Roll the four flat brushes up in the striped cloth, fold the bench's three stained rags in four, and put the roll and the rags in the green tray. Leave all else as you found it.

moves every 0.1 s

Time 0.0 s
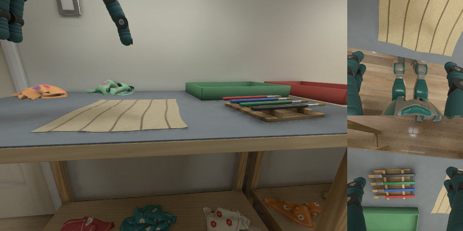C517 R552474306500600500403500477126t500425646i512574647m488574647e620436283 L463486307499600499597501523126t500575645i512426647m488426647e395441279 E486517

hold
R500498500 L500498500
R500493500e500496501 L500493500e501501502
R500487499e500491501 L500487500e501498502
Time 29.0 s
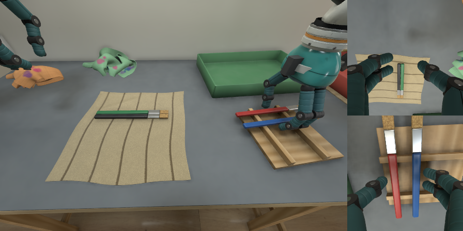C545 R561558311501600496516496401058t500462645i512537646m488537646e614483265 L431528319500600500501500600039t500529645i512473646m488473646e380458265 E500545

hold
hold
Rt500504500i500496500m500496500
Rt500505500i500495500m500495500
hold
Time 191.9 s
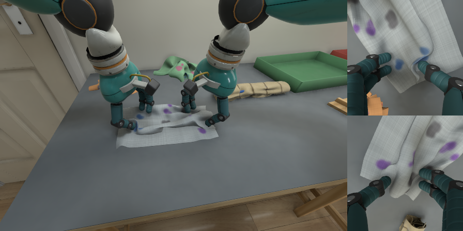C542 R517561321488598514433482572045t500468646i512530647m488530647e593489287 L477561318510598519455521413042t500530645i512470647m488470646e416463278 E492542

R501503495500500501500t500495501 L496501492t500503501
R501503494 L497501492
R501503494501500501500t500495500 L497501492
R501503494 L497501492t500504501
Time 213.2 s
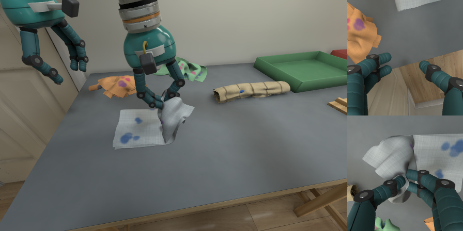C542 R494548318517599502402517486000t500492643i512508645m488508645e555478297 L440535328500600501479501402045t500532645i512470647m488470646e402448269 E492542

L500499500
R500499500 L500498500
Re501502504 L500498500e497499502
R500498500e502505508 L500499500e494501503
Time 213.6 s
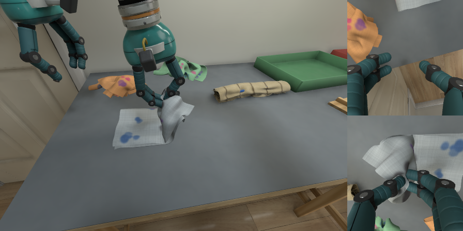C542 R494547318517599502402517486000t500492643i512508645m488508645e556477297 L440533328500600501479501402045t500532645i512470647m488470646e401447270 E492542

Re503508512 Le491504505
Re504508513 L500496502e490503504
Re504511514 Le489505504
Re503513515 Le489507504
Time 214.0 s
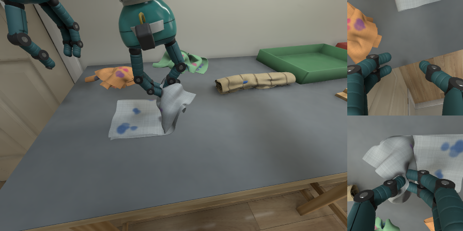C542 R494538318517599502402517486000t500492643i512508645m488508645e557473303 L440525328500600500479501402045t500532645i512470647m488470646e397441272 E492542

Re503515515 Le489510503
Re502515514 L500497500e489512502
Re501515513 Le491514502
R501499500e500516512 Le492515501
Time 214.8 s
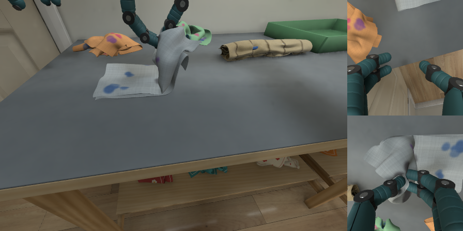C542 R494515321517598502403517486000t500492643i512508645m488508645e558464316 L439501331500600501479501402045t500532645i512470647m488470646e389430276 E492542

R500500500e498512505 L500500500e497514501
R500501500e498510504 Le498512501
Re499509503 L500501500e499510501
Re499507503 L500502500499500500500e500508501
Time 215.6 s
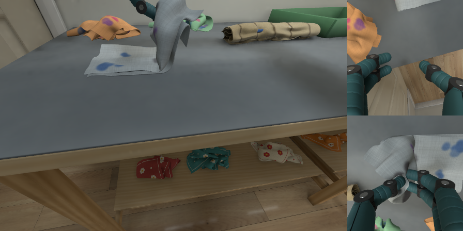C542 R494506322517598503403517486000t500492643i512508645m488508645e557461319 L439493332500600500479500402045t500532645i512470647m488470646e388428277 E492542

hold
hold
E500496
E505477
E512445
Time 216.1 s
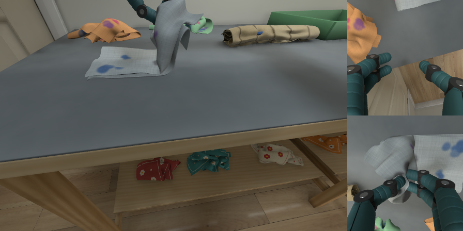C540 R494507322517598502402517486000t500492643i512508645m488508645e558462319 L439494332500600500479500402045t500532645i512470647m488470646e388428278 E492540

E519413
E523392
E523390
E520408
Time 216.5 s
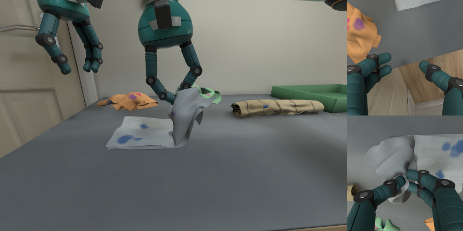C517 R502516319517598501402517495000t500492643i512508645m488508645e565471311 L449503334500600500470500404045t500532645i512470647m488470646e393437285 E497517

E513440
hold
hold
hold
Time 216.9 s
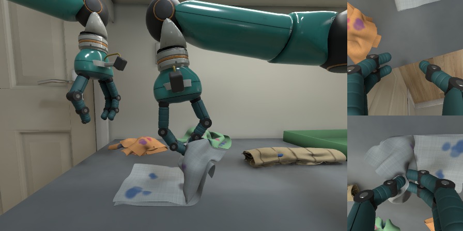C505 R506521319517598500402517499000t500492643i512508645m488508645e569475308 L453507337500600500466500406045t500532645i512470647m488470646e396442289 E500505

hold
hold
hold
R497501500500500497500 L494498500
R494501500500500493500e484491502 L487496501
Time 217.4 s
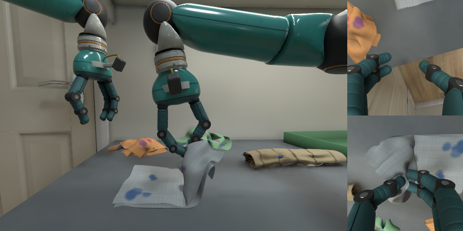C505 R506521319520598500402520499000t500492643i512508645m488508645e568475308 L452507337500600500466500406045t500532645i512470647m488470646e395442289 E500505

R493501500500500491500e480486502 L484496502
R493501500500500491500e479486502 L484496502
R494502500500500492500e479490501 L485496502
R494501500500500492500e480491500 L485495502
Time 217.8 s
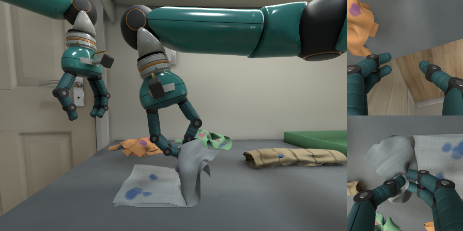C505 R503521319533594500406533499000t500492643i512508645m488508645e559470309 L445505338500600500466500406045t500532645i512470647m488470646e392442286 E500505

R494501500501500492500e480490499 L485495502
R494502499500500491500e478492499 L484496501
R493501500500500491500e476492498 L485495502
R494502500500500492500e479491497 L485495502
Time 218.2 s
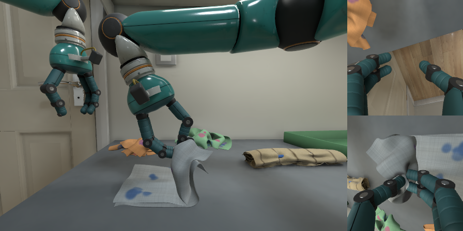C505 R501522319545589500411545499000t500492643i512508645m488508645e549466308 L438503339500600500466500406045t500532645i512470647m488470646e388442283 E500505

R494501500501500492500e480492496 L485495502
R494502500501500492500e478495496 L485496501
R493503500500500491500e475496495 L487496502
R494503500500500490500e474492493 L489494504
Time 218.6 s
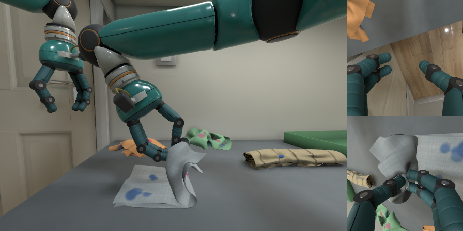C505 R498523319557582500418557500000t500492643i512508645m488508645e539463306 L432501340500600500466500406045t500532645i512470647m488470646e386442281 E500505

R494505500500500489500e471493491 L490494504
R494505500500500489500e469496490 L491494503
R494505500500500489500e470497488 L491495503
R495505500501500490500e470496487 L491494504
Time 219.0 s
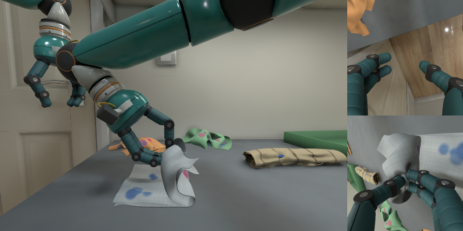C505 R496524319570572500428570500000t500492642i512508645m488508645e526461302 L428498341500600500466500406045t500532645i512470647m488470646e385442280 E500505

R495505500501500490500e470500486 L490495504
R494506500500500490500e468504484 L490496503
R494506500500500489500e468504480 L490494504
R495505500500500489500e466507478 L491494504
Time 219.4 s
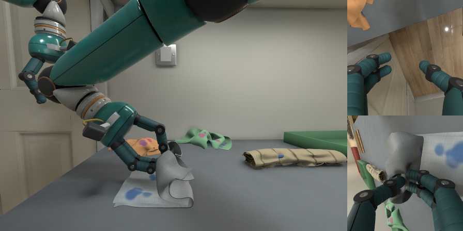C505 R494527319581559500441581500000t500492642i512508645m488508645e512462295 L424495343500600500466500406045t500532645i512470647m488470646e385441279 E500505

R495505500500500489500e466512475 L491494503
R495504501501500491500e469513475 L491494503
R496503500501499495500e481509484 L494497502
Re493503494
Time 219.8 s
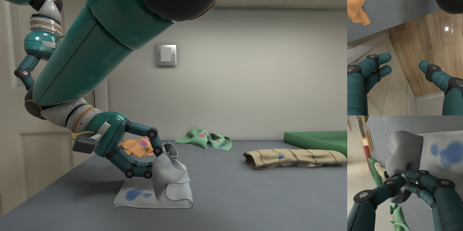C505 R492528319586550501450586500000t500492642i512508645m488508645e501467285 L421494344500600500466500406045t500532645i512470647m488470646e385442279 E500505

Le500501500
R501500501500500500500
R500500500
hold
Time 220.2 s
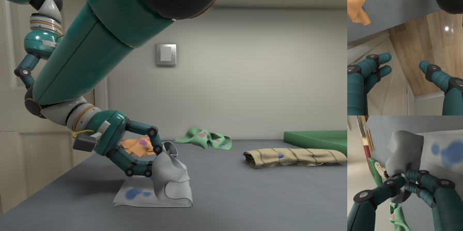C505 R492527319586550501450586500000t500492642i512508645m488508645e501466285 L421493344500600500466500406045t500532645i512470647m488470646e384441279 E500505

hold
R500501499 L500501500
R500501499
hold
hold
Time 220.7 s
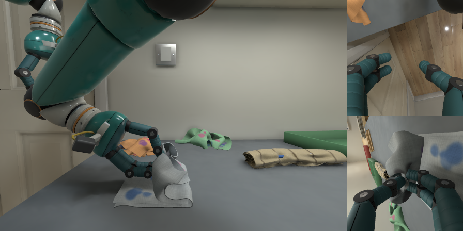C505 R492528319586550501450586500000t500492642i512508645m488508645e501466285 L421494344500600500466500406045t500532645i512470647m488470646e384441279 E500505

R498500500500501502500
R496501500500501504500
R496501500500500506500
R496500500500499506500t500514493i500488495
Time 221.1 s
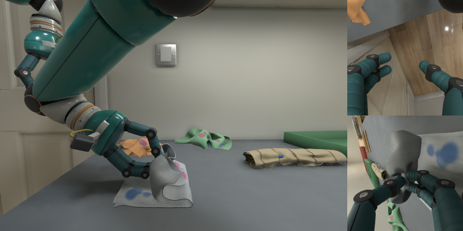C505 R491528319584555500445584500000t500492642i512508645m488508645e501465286 L421494344500600500466500406045t500532645i512470647m488470646e384441279 E500505

R496499500500500507500t500510496i500492497m500492497e504485502
R496498500499500509500t500498500i500502500m500502500
R497496500499500510500t500490503i500509502m500510502
R497495500500500511500m500509502
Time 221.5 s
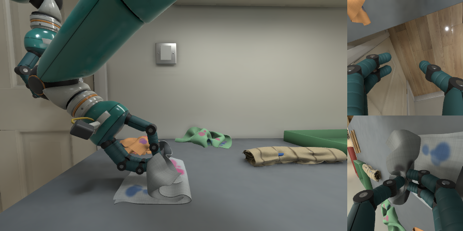C505 R489526319576565500435576499003t500490643i512510645m488510645e505456288 L421492344500600500466500406045t500532645i512470647m488470646e384441279 E500505

R497498499500500510500t500484502i500514501m500514501 L500501500
R497497500500500510500t500494501i500505500m500505500
R497496500500500512500t500490500i500510500m500510500
R497494500500501515500t500497500i500504500m500504500
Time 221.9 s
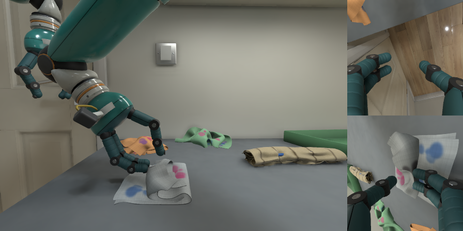C505 R487525319564577501423564500026t500478645i512521646m488521647e511447291 L421493344500600500466500406045t500532645i512470647m488470646e384441279 E500505

R498493499499501516500t500491500i500510500m500510500e523473507
R497493499499500516500t500497500i500503500m500504500e523475506
R497494500500500516500t500491500i500509500m500510500
R497495499500500515500t500497500i500503500m500503500
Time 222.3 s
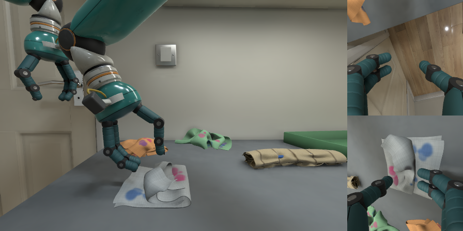C505 R485524319544590500410544500041t500471646i512528647m488529647e522438294 L421494344500600500466500406045t500532645i512470647m488470646e384441279 E500505

R497493500500500515500t500490500i500510500m500510500
R498493499499500515500m500507500
R503492499499500514500
R507492499500500513500
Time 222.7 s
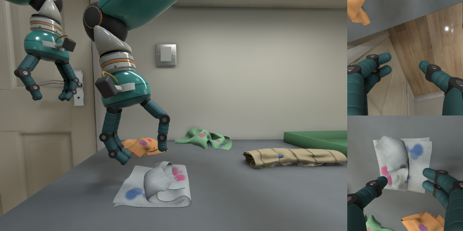C505 R485521319524597500403524500058t500462646i512537647m488537647e535432296 L421494344500600500466500406045t500532645i512470647m488470646e384441279 E500505

R510492499500500512500e533486501
R510491499499500511500
R510491499499500511500
R509492499500500511500
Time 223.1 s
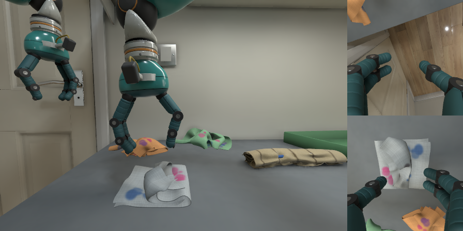C505 R488517318506600500400506499060t500461646i512538647m488538647e550427297 L421494344500600500466500406045t500532645i512470647m488470646e384441279 E500505

R506496500500500507500
R502499500
hold
hold
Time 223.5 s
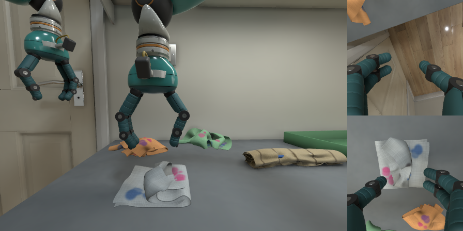C505 R490516318500600500400500499060t500461646i512538647m488538647e555426297 L421494344500600500466500406045t500532645i512470647m488470646e384441279 E500505

hold
hold
R500499501
hold
R500500501
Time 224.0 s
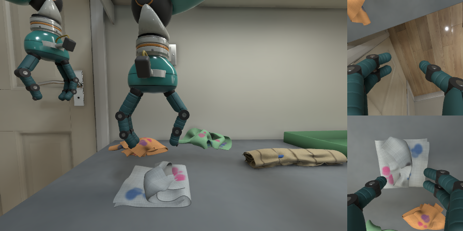C505 R490516318500600500400500499060t500461646i512538647m488538647e555426297 L421494344500600500466500406045t500532645i512470647m488470646e384441279 E500505

hold
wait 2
E500508
E500527
E500547
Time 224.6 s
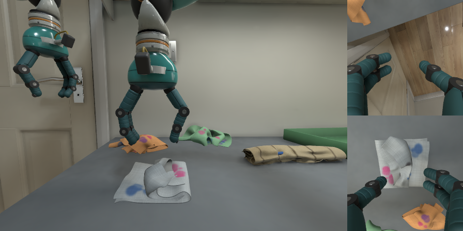C507 R490515318500600500400500499060t500461646i512538647m488538647e555426297 L421493344500600500466500406045t500532645i512470647m488470646e384440279 E500507

E500553
E500539
hold
hold
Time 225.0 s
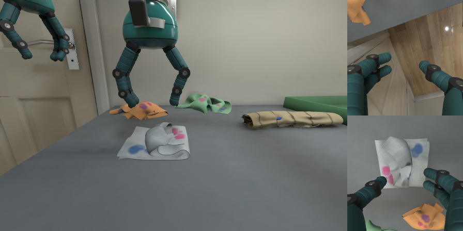C517 R490511318500600500400500499060t500461646i512538647m488538647e555422297 L421489344500600500466500406045t500532645i512470647m488470646e384436279 E500517

hold
hold
hold
hold
R503501500500508500500t500504500i500496500m500496500
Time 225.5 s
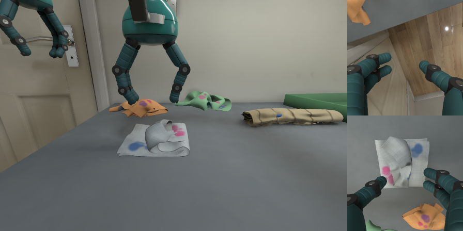C518 R490511318500600500400500501060t500461646i512538647m488538647e555421297 L421489344500600500466500406045t500532645i512470647m488470646e384436279 E500518

R505503501500515500500t500505500i500495500m500495500
R506504501500517500500t500505500m500495500e500495497
R506504501500517500500t500505500i500495500m500495500e499495497
R506503500500517500500t500505500i500495500m500495500
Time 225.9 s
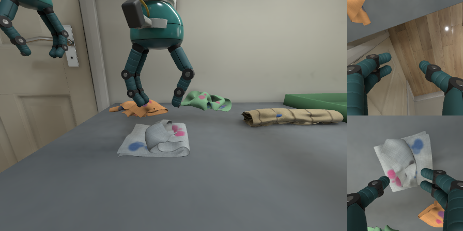C518 R493512319500600500404500527049t500467646i512532647m488532647e555420296 L421489344500600500466500406045t500532645i512470647m488470646e384436279 E500518

R505503501500517500500t500506499i500496499m500496499e504501501
R506503501500517500500t500503500i500497500m500497500e507504503
R506504501500517500500t500507498i500495499m500494499
R506504500500517500500t500499500i500500501m500499500
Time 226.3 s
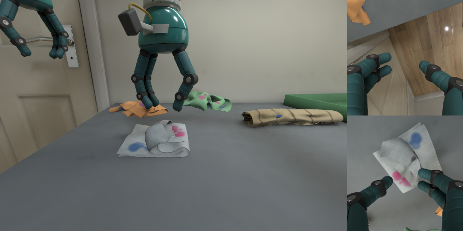C518 R495514319500600500414500551038t500473645i512528646m488527646e557421296 L421489344500600500466500406045t500532645i512470647m488470646e384436279 E500518

R506503501500517500500
R506503501500517500500t500497501
R505504501500517500500
R505504500500517500500e506504502
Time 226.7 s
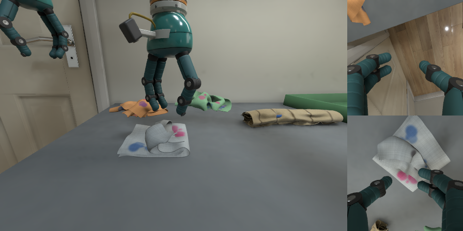C518 R498516319500600500430500571042t500470645i512529647m488528646e558420295 L421489344500600500466500406045t500532645i512470647m488470646e384436279 E500518

R506503500500517500500
R506503501500517500500
R505503501500517500500e505502501
R506504501500517500500e508506503
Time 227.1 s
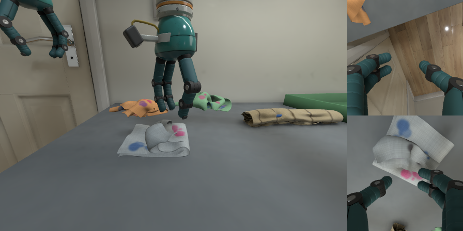C518 R500517320500600500451500587042t500470645i512529647m488528646e561421296 L421489344500600500466500406045t500532645i512470647m488470646e384436279 E500518

R506504501500517500500
R506503501500517500500
R506503500500517500500
R505504501500517500500e504500500
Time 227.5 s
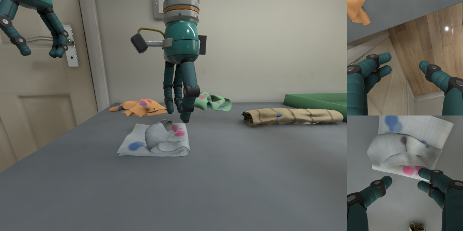C518 R503518320500600500475500597042t500470645i512529647m488528646e562421296 L421488344500600500466500406045t500532645i512470647m488470646e384436279 E500518

R505504501500517500500e507505503
R506504501500517500500
R505504501500515500500
R503506500500509500500
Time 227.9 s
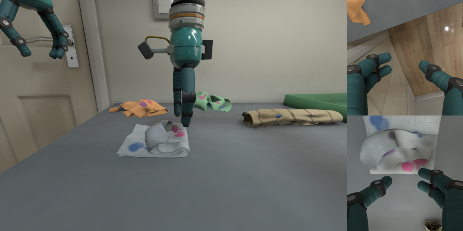C518 R505521320500600500499500600042t500470645i512529647m488528646e564423297 L421489344500600500466500406045t500532645i512470647m488470646e384436279 E500518

R501509499
R500510500
R500510500
R500510500
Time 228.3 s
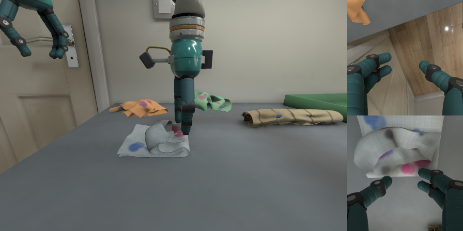C518 R505525320500600500499500600042t500470645i512529647m488528646e564424298 L421489344500600500466500406045t500532645i512470647m488470646e384436279 E500518

R500510500
R500510500
R499510500
R496506500
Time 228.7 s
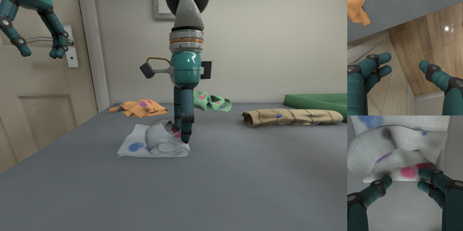C518 R505529320500600500499500600042t500470645i512529647m488528646e562427299 L421489344500600500466500406045t500532645i512470647m488470646e384436279 E500518

R493502500
R492500500e492500500
R492500500e492498499
R492500499m500501500
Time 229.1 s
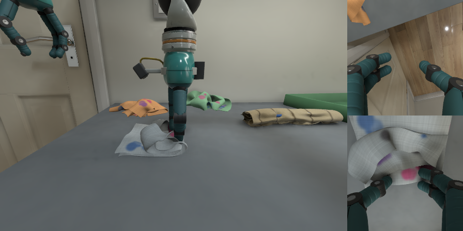C518 R501529320500600500499500600042t500470645i512529647m488528646e559427300 L421489344500600500466500406045t500532645i512470647m488470646e384436279 E500518

R492500500m500501501
R493501500
R492501500t500498500i500501499m500503501
R492500499i500502499
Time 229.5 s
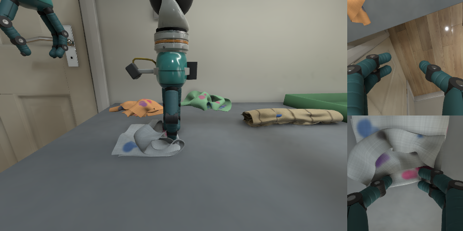C518 R498529320500600500499500600043t500470645i512529647m488529647e556427300 L421489344500600500466500406045t500532645i512470647m488470646e384436279 E500518

R492500499t500497500i500503500m500505500
R493500500m500505500
R493500500t500497500i500503500m500506500
R493500499i500502500
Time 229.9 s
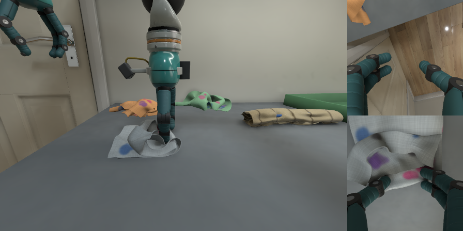C518 R495529320500600500499500600049t500467645i512532647m488534647e554428300 L421489344500600500466500406045t500532645i512470647m488470646e384436279 E500518

R493500499t500497500i500503500m500505500
R493500499t500497500
R493500499t500496500i500503500m500504499
R493500500
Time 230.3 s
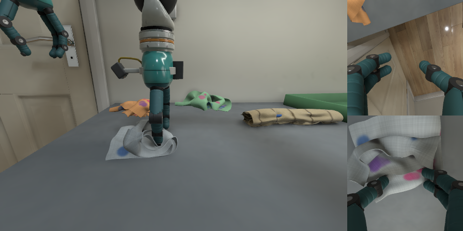C518 R492529319500600500499500600056t500464645i512535647m488539647e552429300 L421489344500600500466500406045t500532645i512470647m488470646e384436279 E500518

R493500500t500496500i500504500m500502499
R493500500i500503500m500500501
R493501499
Rm500498500
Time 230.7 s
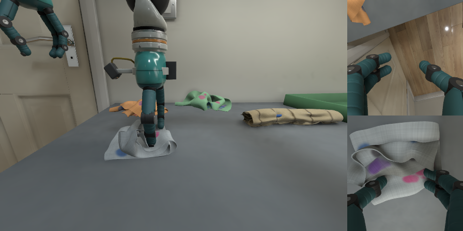C518 R489529319500600500499500600060t500461645i512538647m488539647e549430300 L421489344500600500466500406045t500532645i512470647m488470646e384436279 E500518

R498500500
hold
hold
hold
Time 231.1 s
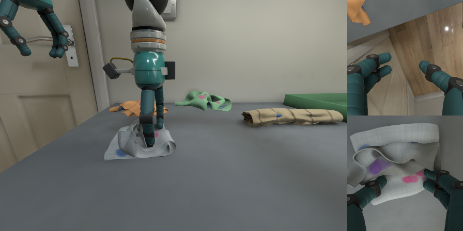C518 R489529319500600500499500600060t500461645i512538647m488538646e549430300 L421489344500600500466500406045t500532645i512470647m488470646e384436279 E500518

R498499500t500499500i500501500m500501500
R495499500
R493499499
R493499499t500499500i500501500m500501500e492498498
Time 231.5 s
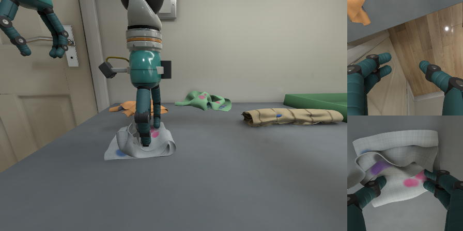C518 R486529319500600500499500600061t500460645i512538647m488538646e548430300 L421489344500600500466500406045t500532645i512470647m488470646e384436279 E500518

R493499500
R493499500t500499500i500501500m500502500
R494500499i500501500
R494500499t500499500
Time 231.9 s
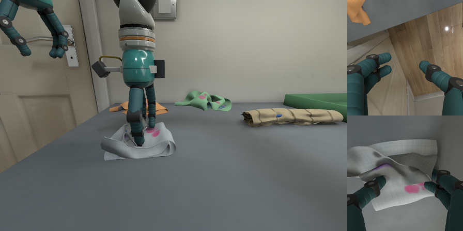C518 R483528319500600500499500600063t500460645i512539647m488540646e545430300 L421489344500600500466500406045t500532645i512470647m488470646e384436279 E500518

R493500499i500501500
R493500500t500499500i500501500
R494500500
R494500499t500499500i500502500m500501500
